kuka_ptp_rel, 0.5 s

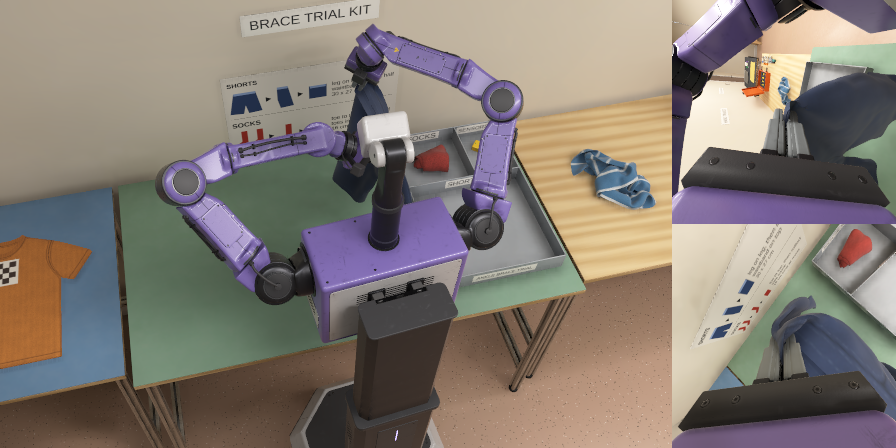R joints 140 27 60 85 91 90 66, 579 -124 489, 39 2 -92, -64 -72 -29, 8. L joints 142 36 72 127 1 -27 49, 283 -114 502, -12 -88 -47, 7 46 -88, 7. Torso joints 836. Base. Camera -767 381 1770, 57 -19 -80, -30 -95 1

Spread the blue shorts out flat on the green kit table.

R: PTP_REL {A1 -2.92, A2 -1.84, A3 -0.69, A4 -2.71, A5 1.31, A6 2.24, A7 -17.03}
R: GRIP(8.5)
L: PTP_REL {A1 -0.60, A2 0.28, A3 -0.65, A4 1.40, A5 -0.77, A6 1.54, A7 -1.15}
L: GRIP(4.3)
